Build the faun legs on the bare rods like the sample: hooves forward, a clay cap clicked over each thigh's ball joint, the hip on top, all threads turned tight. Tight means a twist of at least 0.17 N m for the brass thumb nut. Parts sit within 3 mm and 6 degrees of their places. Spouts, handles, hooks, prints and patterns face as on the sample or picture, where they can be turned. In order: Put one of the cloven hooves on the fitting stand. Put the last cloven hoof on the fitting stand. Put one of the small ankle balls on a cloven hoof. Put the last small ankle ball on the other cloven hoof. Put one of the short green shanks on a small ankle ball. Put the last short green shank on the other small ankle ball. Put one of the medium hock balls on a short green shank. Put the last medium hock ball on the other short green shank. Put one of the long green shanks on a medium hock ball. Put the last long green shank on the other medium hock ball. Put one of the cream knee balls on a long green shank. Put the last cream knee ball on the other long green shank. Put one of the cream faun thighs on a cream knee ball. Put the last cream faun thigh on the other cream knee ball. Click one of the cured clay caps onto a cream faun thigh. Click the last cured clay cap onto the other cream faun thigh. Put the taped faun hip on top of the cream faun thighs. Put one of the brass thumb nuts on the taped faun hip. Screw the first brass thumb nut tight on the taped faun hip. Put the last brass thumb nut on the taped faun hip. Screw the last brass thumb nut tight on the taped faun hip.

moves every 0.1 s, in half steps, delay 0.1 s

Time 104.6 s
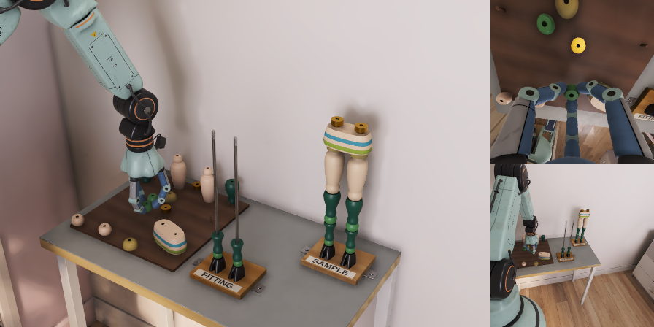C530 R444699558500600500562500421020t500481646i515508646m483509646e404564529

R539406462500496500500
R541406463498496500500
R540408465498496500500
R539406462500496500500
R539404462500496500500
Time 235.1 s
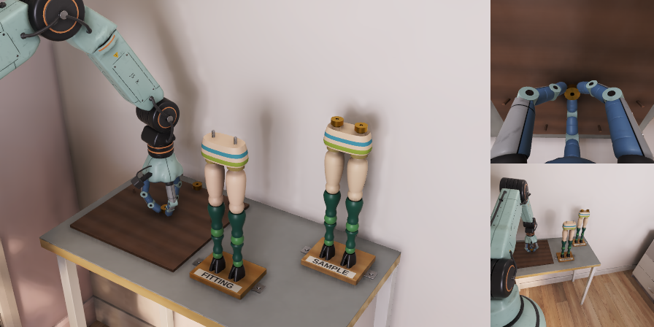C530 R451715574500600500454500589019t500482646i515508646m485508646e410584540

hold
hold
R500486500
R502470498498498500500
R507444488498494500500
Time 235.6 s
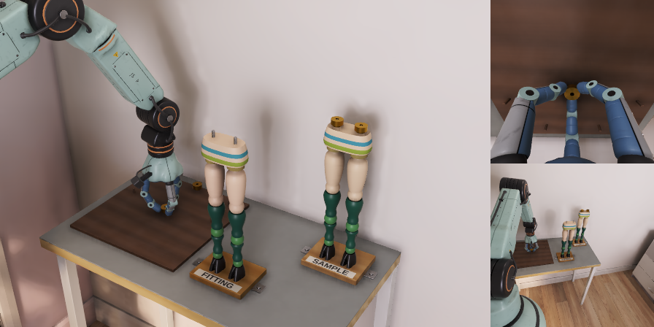C530 R451713574500600500454500589019t500482646i515508646m485508646e410582539

R514422477500488500500
R520410463500482500500
R527410456500476500500
R531406452500474500500t500509496i488493494m512494494
R529406452500476500500t500511495i486492492m514493493
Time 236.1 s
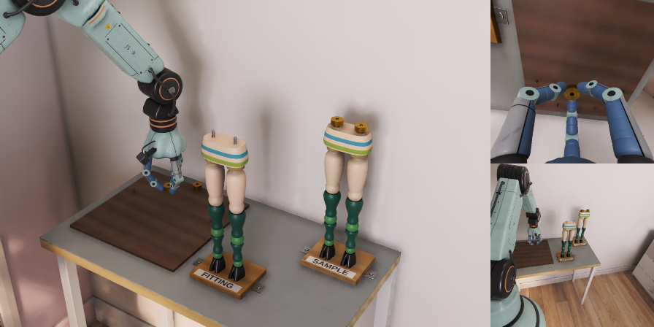C530 R456691565500600500440500580019t500482646i515508646m485508646e406565528

R529406452498476500500t500512495i485491492m515492492
R529408452498476502500i485491491
R529408452500476502500
R531406452500474500500
R531406452498474500500
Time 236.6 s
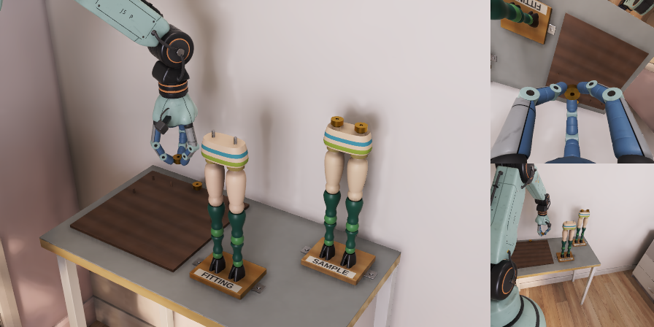C530 R464665552500600501423499564018t500482646i515508646m485508646e400553516

R529406452498476500500
R531406450500476500500
R531408450500474500500
R536416444498474500500
R538430436498474500500
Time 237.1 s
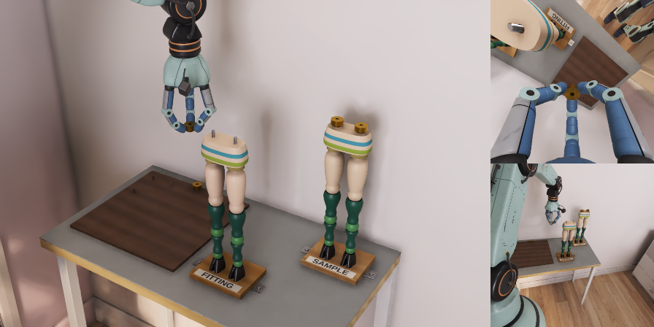C530 R473639538500600501410500543018t500482646i515508646m485508646e397546507

R543456431500474500500
R545482429500476500500
R534500446498484500500
R520506467498490500500
R509504487
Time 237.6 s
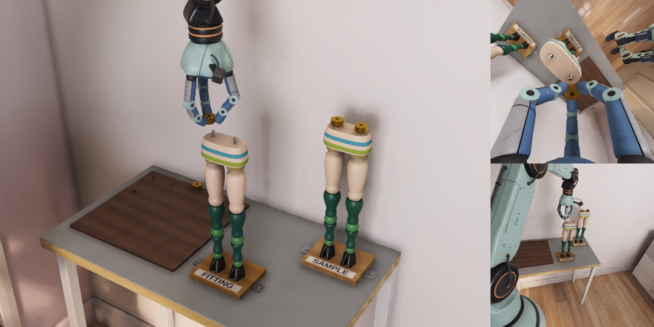C530 R483631521500600500403500524018t500482646i515508646m485508646e401548501

hold
R500500498
hold
hold
R500504500
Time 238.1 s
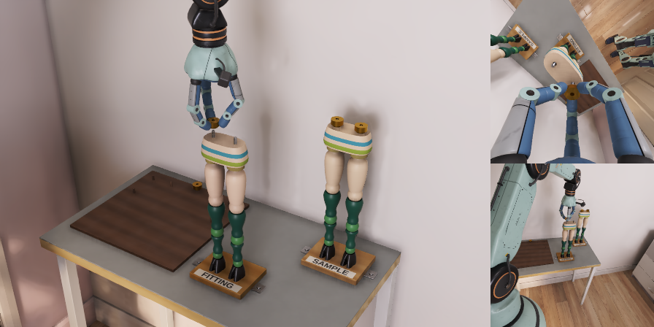C530 R484632519500600500403500523018t500482646i515508646m485508646e402548501

R498510500
R498514500t500512494m515493492
R500514500
R502514500
R500514500500506500500
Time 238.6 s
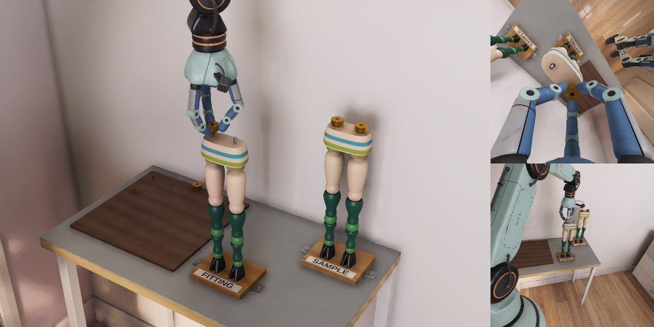C530 R484635519500600500403500523018t500483646i515508646m485508646e402549501

R500508500500544500500
R500502500500584500500
R500502500500602500500
R500502500500604500500
R500500500500606500500
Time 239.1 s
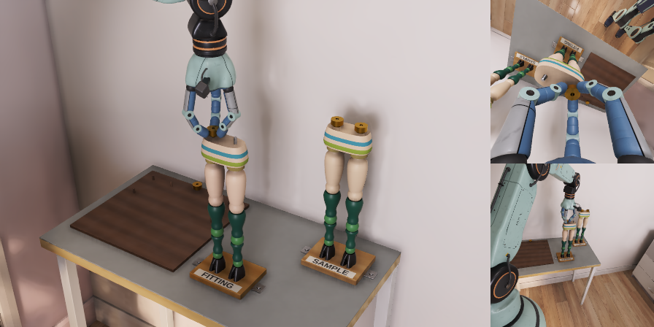C530 R484636520500600500435500576018t500483646i515507646m486510646e402549502

R500500500502606500500
R500502500502604500500
R500500500500604500500i483494491m513490492
R500500500500606500500
R500500500500606500500
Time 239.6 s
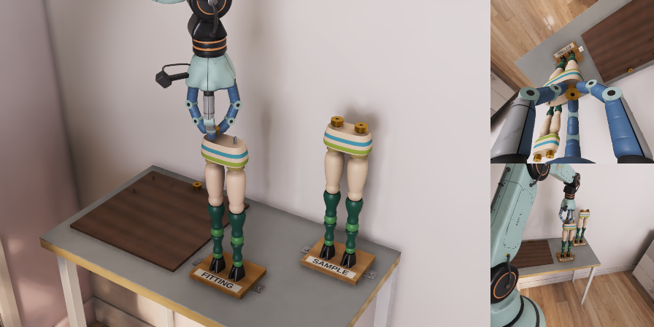C530 R484636519500600500529500596018t500483646i515507646m486510646e402549501

R500500500500604500500
R500500500500606500500
R500500500500604500500
R502500500500604500500
R502500500502604500500t500511495m513489492
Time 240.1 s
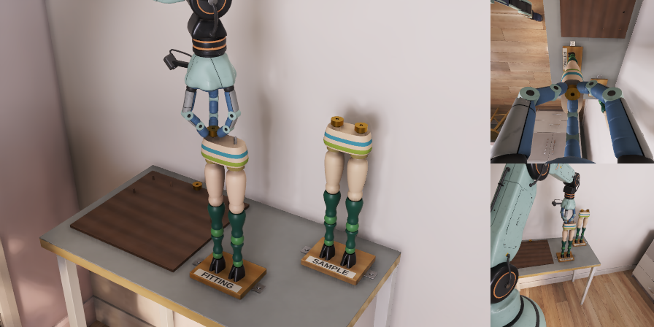C530 R483636520500600499596501528018t500483646i515508646m486509646e403549502

R500500500502606500500
R500500500500604500500
R500500500500606500500
R500500500500606500500
R500500498500604500500
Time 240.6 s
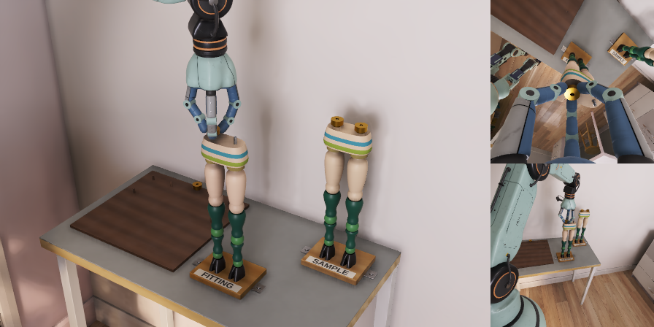C530 R484636520499600500575500433018t500483646i514509646m485508646e403549501

R500500500500604500500
R500500500500604500500m514492492
R500500500500606500500
R500500500500606500500
R500500500500604500500
